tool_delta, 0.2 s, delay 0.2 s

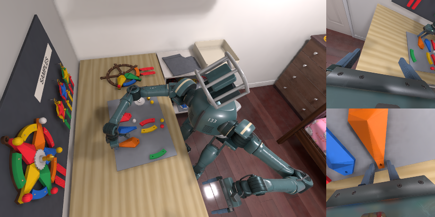R -244 1057 474, 1 100 0, 25 0 -97, 34. L 254 864 146, -76 64 -10, -23 -13 96, 110. Base. Camera 1077, 4 81 59, 100 -5 0

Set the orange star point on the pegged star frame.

R500500503500500500479 L500500500 B500500500
